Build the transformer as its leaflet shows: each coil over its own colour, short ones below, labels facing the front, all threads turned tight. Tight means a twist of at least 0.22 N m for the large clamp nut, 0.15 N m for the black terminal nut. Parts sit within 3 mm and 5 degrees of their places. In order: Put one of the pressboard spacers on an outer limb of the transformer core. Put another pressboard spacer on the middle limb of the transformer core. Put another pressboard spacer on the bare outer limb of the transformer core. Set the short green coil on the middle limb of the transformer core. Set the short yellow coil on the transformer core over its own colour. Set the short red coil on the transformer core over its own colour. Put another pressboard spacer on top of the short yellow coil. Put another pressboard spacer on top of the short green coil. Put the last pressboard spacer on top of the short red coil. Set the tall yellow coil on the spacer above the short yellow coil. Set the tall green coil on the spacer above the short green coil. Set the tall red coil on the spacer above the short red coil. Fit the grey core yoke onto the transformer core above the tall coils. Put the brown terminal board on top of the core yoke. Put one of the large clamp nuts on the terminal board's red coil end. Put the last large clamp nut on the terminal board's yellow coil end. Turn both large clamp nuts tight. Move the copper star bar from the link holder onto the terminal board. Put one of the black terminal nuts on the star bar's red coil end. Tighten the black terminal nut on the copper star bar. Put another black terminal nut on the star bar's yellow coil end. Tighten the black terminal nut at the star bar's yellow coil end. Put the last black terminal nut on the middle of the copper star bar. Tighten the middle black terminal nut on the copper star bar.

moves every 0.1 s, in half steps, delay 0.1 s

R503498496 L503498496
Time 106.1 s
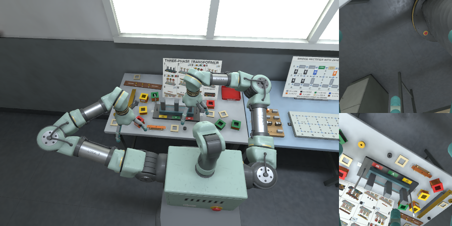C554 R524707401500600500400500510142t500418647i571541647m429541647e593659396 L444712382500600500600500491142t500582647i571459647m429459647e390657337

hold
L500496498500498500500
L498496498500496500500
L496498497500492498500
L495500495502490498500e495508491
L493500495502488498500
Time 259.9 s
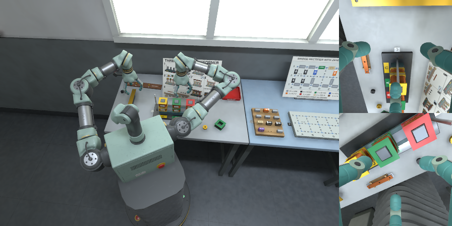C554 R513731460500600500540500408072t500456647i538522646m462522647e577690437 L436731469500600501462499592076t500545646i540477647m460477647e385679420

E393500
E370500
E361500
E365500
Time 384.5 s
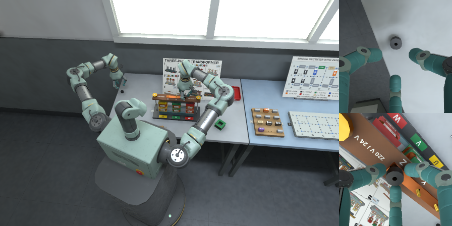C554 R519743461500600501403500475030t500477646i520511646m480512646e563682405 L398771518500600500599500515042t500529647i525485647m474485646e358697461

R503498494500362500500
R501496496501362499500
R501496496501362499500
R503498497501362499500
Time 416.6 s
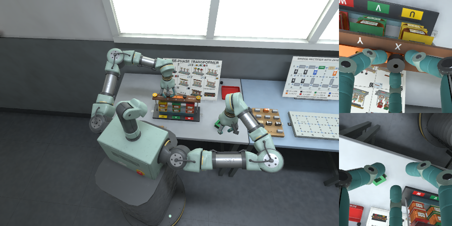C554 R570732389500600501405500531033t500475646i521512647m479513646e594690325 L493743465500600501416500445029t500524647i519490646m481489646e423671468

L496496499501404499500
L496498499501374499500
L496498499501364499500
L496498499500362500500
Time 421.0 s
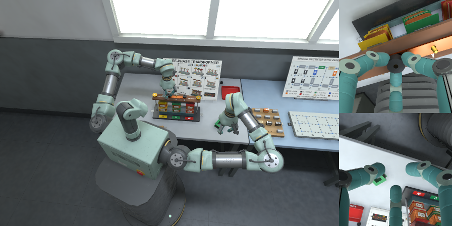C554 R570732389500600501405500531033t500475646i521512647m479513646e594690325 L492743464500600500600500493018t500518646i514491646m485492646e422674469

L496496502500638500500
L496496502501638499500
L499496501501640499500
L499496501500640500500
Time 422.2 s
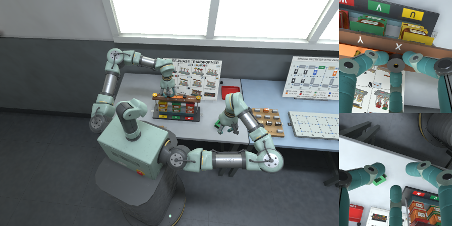C554 R570732389500600501405500531033t500475646i521512647m479513646e594690325 L493743465500600501416500446023t500520647i517490647m484491646e423671468

L496498499
Li502499500m498499500
L497498500500492500500t500501500i501499500m498499500
L497498500500450500500i501499500
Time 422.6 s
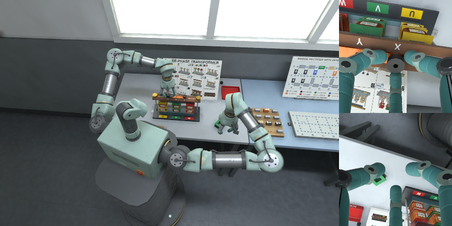C554 R570732389500600501405500531033t500475646i521512647m479513646e594690325 L493743465500600501415500447028t500523647i520489647m481489646e423671468

L497498500500404500500
L496498499501372499500
L496498499501364499500
L496498499501362499500
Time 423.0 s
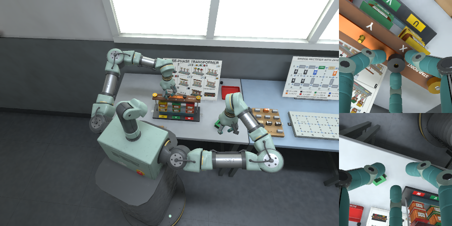C554 R570732389500600501405500531033t500475646i521512647m479513646e594690325 L492743465500600501460501408030t500523647i520489647m480489646e423672468

L496498499500362500500
L496498499500362500500
L496498499499362499500
L496498499501360499500
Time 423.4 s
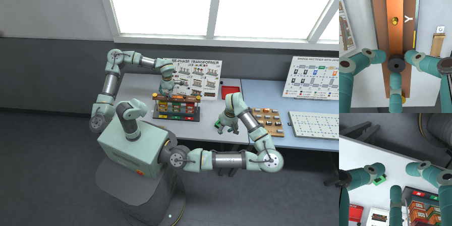C554 R570732389500600501405500531033t500475646i521512647m479513646e594690325 L492743465499600501546501411030t500523647i520489647m480489646e423673469

L496496499501360499500e501502501
L497496497501362499500
L497496497500362500500
L497498497500362500500
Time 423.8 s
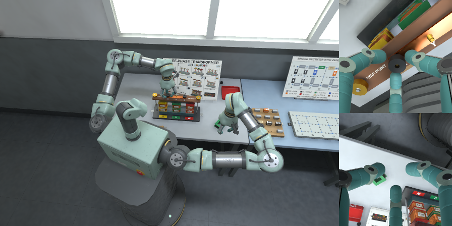C554 R570731389500600501405500531033t500475646i521512647m479513646e594690325 L492743465500600501598500480030t500523647i520489647m480489646e423673469

L497498497500362500500
L497498497501362499500
L498498496501362499500
L498498496501360499500
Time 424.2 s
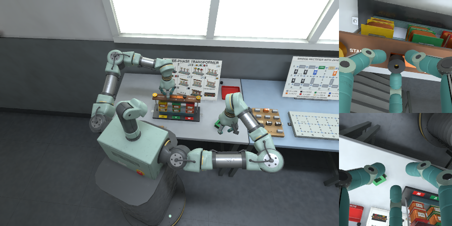C554 R570732389500600501405500531033t500475646i521512647m479513646e594690325 L492743465500600500577500564030t500523647i520489647m480489646e422675470

L497498497500360500500
L499498499499362499500
L499498499499362499500
L499498499500362500500
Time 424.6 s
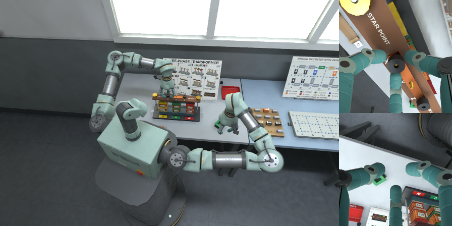C554 R570732388500600501405500531033t500475646i521512647m479513646e594690325 L492743464500600500499500600030t500523647i520489647m480489646e422677471

L499498499501362499500
L499498499500362500500
L497498500500362500500t500495500i496502500m503501500
L499498501500360500500m504502500
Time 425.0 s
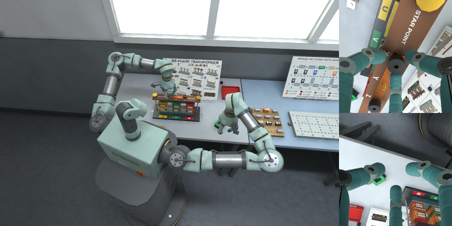C554 R570732389500600501405500531033t500475646i521512647m479513646e594690325 L493743464500600500421500562030t500523647i520489647m480489646e422680472

L497498500501370499500t500495500i496502500
L497498500501410499500t500494500i495503500m504502500
L497498500500466500500t500499499m504502500
L499496499500538500500t500500499i499500499m504502500
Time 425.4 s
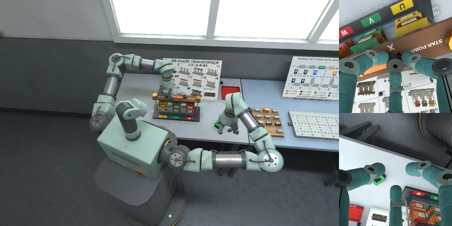C554 R570732389500600501405500531033t500475646i521512647m479513646e594690325 L493743465500600501400500495021t500518648i517491647m484490647e422683472

L497498497500594500500t500493497i492504496m506504497
L497498497500624500500t500483493i482511489m516509490
L496498496500634500500t500475487i473517481m526514481
L497496497500636500500t500474485i472519478m528516479
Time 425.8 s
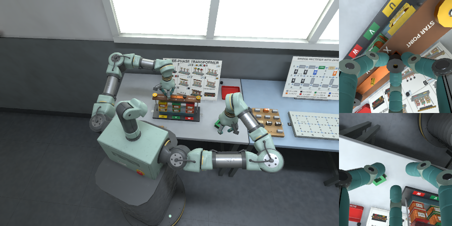C554 R570732389500600501405500531033t500475646i521512647m479513646e594690325 L493743464500600501414500550018t500517647i514490646m485492646e422681472

L497496497500636500500i473520479
L496496499500636500500
L494496497500636500500
L494496497500636500500
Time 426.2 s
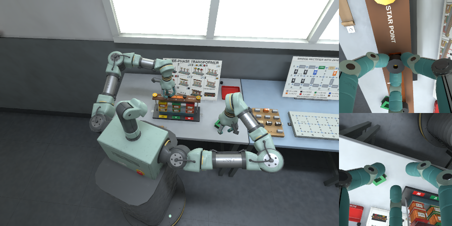C554 R570732389500600501405500531033t500475646i521512647m479513646e594690325 L493744464501600500483500599017t500516646i513490646m486492646e422678471

L496496499500636500500i475521480m528515480
L496496499500636500500
L496496499500636500500
L494496500500634500500
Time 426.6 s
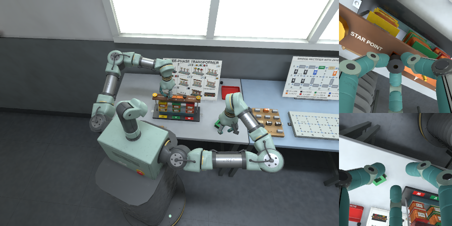C554 R570732389500600501405500531033t500475646i521512647m479513646e594690325 L492744464500600500565500576017t500517646i513490646m486492646e422676470

L494496500500634500500t500475486i475522480
L494496500500636500500
L494496500501636501500
L496496502501636501500
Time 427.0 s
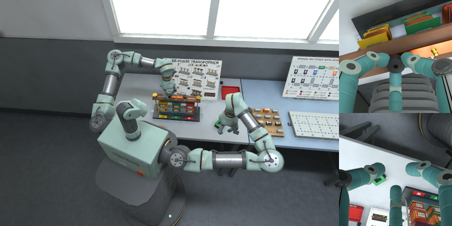C554 R570732388500600501405500531033t500475646i521512647m479513646e594690325 L492744464500600500600500499017t500517647i513491646m486492646e422675470

L496496502500636500500t500475486i476522479
L496496502500636500500
L497496500500634500500t500476486i477522480m527514481
L497496500500622500500
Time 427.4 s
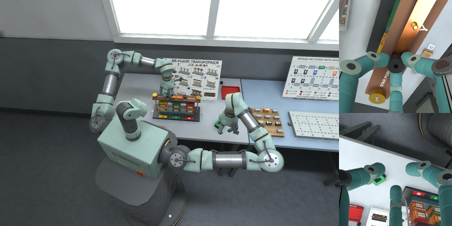C554 R570732389500600501405500531033t500475646i521512647m479513646e594690325 L492744465500600500564500423017t500517647i513490646m485493646e423673469

L497496500500606500500i479524481m527512481
L497496500500590500500
L496496499501578501500i482526481m530509481
L494496500501572501500
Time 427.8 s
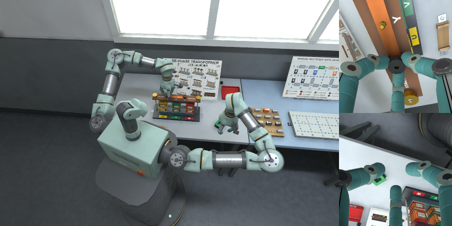C554 R570732389500600501405500531033t500475646i521512647m479513646e594690325 L493744465500600500504500400017t500518647i509488645m483496646e423672469

L494496500500570500500t499475486i484528482m531507481
L494496500500570500500t499475486i485529481m532506481
L493496502501570499500
L494496503501570499500t499476486i481524482m534504480
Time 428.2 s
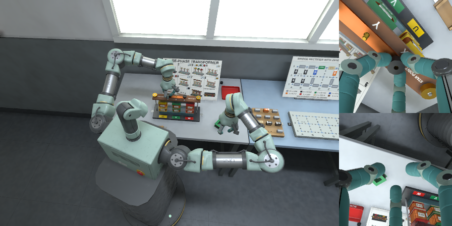C554 R570732388500600501405500531033t500475646i521512647m479513646e594690325 L493744464500600500461500408017t500516646i514492646m483498646e423672468

L499496501500570500500t499476486i479525480m532501481
L500496500501568501500t499477487i480527480m531498483
L499496501501566501500t499478487i482530480m531496483
L499496501503546500500t499478487i483532480m532493483
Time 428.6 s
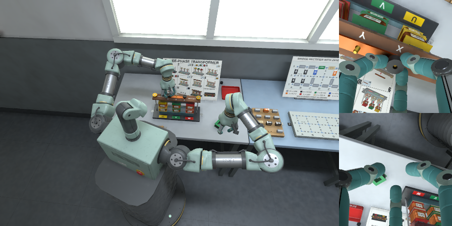C554 R570732388500600501405500531033t500475646i521512647m479513646e594690325 L492744464500600500426500433017t500516646i512487646m484502645e423671468

Lt499478487m533492483
Lt499477487i483534479m534491483
Lt498477487i483535478m535491482
Lt498477487i482535478
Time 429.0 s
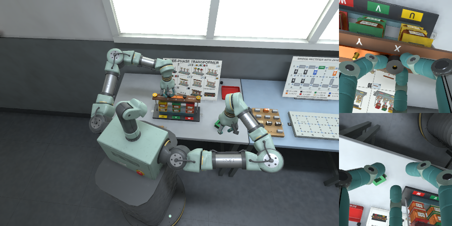C554 R570732388500600501405500531033t500475646i521512647m479513646e594690325 L492744464500600501418500443017t500516646i511487646m484502645e423671468

Lt499482491i484527484m528493487
Lt500494497i494508496m510499496
Lt500501500i501500500m499500500
Lt500502500i503500500m498498500
Lt500503500i504499500m498497500
L499496501500502500500t500503499i505499500m498496500
Lt500505499i507500500m496490501
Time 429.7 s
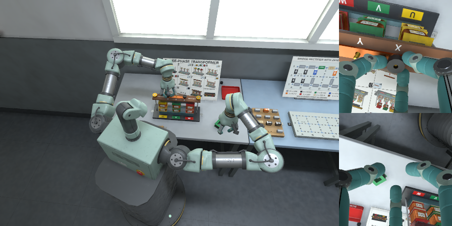C554 R570732389500600501405500531033t500475646i521512647m479513646e594690325 L493743465500600501417501444023t500520647i513486646m481502645e423671468

Lt500505500i506501501m498489502
Li504502501
Lt500501501i502502501m500495501
L496498499
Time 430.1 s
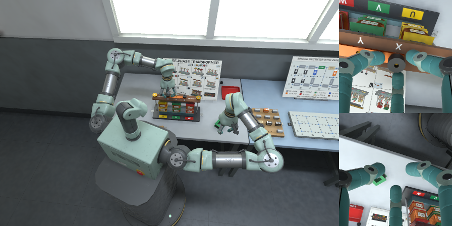C554 R570732389500600501405500531033t500475646i521512647m479513646e594690325 L493743465500600501416500445032t500525646i520486646m478491646e423671468

Lt500499500i501501500m500498500
hold
hold
L497484497500486500500
L497472497500470500500
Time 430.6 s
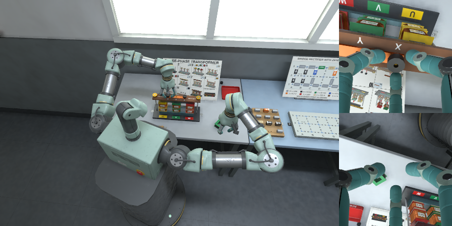C554 R570732389500600501405500531033t500475646i521512647m479513646e594690325 L493743465500600501417500445033t500525647i521488647m479488646e423671468

L499464499501446499500
L499464499501428499500
L497464500499418499500
L496466499499418499500
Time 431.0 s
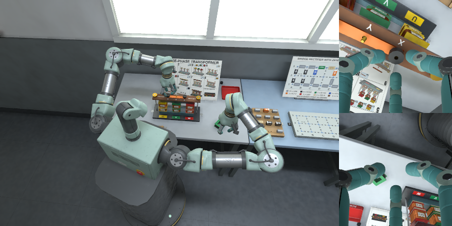C554 R570732388500600501405500531033t500475646i521512647m479513646e594690325 L493737465500600501442501418033t500525647i521488647m479488646e423668467

L496468499500432500500
L496470499500448500500
L499478499500470500500
hold
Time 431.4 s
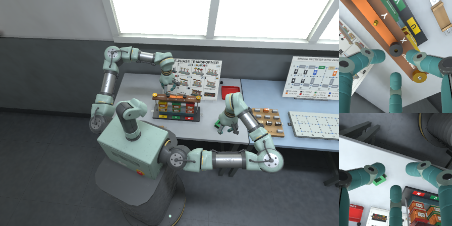C554 R570732389500600501405500531033t500475646i521512647m479513646e594690325 L493732465500600501480501402033t500525647i521488647m479488646e422665465

hold
hold
hold
B499497504
B498493511
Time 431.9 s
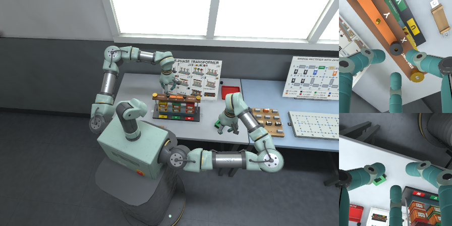C554 R570732389500600501405500531033t500475646i521512647m479513646e594690325 L493731465500600501483500402033t500525647i521488647m479488646e422665465

B497488520
B495483529
B494478537
B493474544
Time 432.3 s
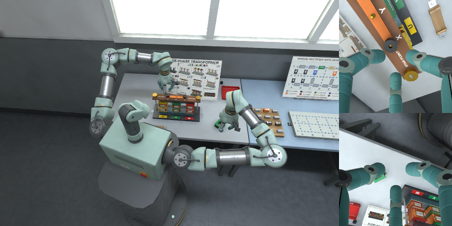C554 R571732393500600500403500524033t500475646i521512647m479513646e599690329 L489731463500600500489500401033t500525647i521488647m479488646e420665460

B492469551
B491465557
B490462563
B490459569
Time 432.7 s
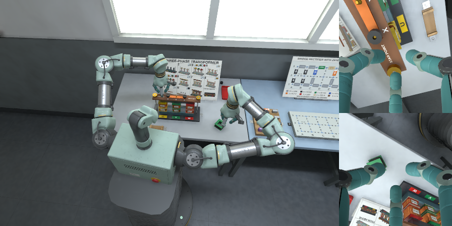C554 R575731402500600501400500509033t500475646i521512647m479513646e612690343 L482731459500600500505500400033t500525647i521488647m479488646e415665445

B489456573
B489454577
B489452580
B489451581
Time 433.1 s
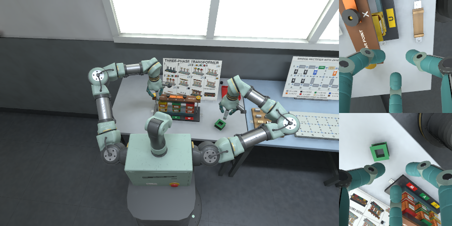C554 R577731416500600501401500486033t500475646i521512647m479513646e625690366 L474731450500600500528501404033t500525647i521488647m479488646e411665423

B488450582
B488450583
B489451582
B489452580
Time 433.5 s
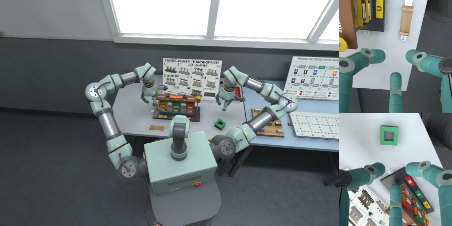C554 R575732432500600501408500462033t500475646i521512647m479513646e635690396 L467731440499600500551501414033t500525647i521488647m479488646e413665398

B489453577
B489455574
B490458570
B490461565
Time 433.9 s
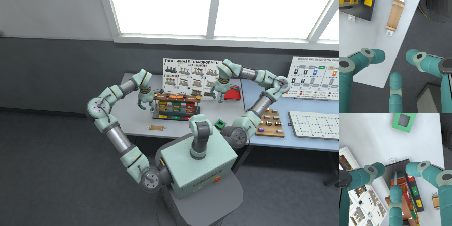C554 R570732446500600500419500442033t500475646i521512647m479513646e636690425 L463731429499600500569500428033t500525647i521488647m479488646e420665375

R498496498500500500500 B491464560
B492468554
B493472546
B494477539
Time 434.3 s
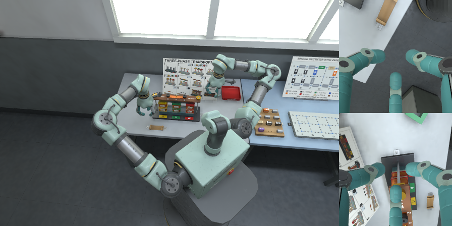C554 R565732456500600500430500428033t500475646i521512647m479513646e633689447 L462731420499600500581501441033t500525647i521488647m479488646e430665358

B495482531
B496487523
B497491515
hold
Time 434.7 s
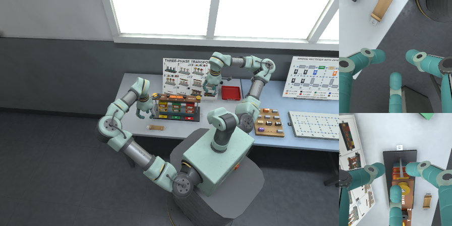C554 R561732460500600500437500423033t500475646i521512647m479513646e629689459 L462731415499600500585501448033t500525647i521488647m479488646e436665350

R500498496
hold
hold
hold
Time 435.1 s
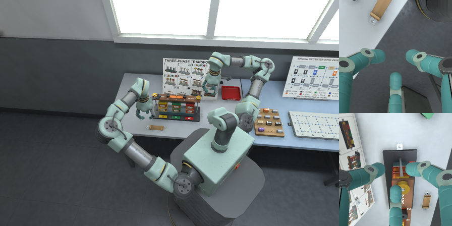C554 R560732460500600500437500422033t500475646i521512647m479513646e629690460 L462731415500600500586500449033t500525647i521488647m479488646e437665349

hold
R514506508502486501500t500496500i504502500m496502500
R528514522502470501500
R548526541502450501500i503502500
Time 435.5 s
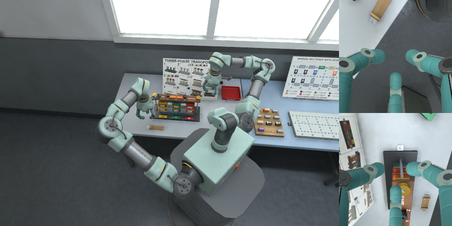C554 R562733461499600501441500419037t500473646i523513647m478513647e630690460 L462731415499600500586500448033t500525647i521488647m479488646e437665350

R564534554504434502500
R574542563504424502500m499500500
R576544564506420500500
R576544564507418499500
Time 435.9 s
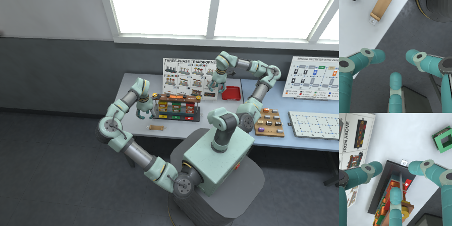C554 R574740472498600501479501402041t500471646i525514647m475515647e639698455 L462731415499600500586501448033t500525647i521488647m479488646e437665350

R576544564507418499500
R576544564507418499500
R576546564507418499500
R575544564507418499500
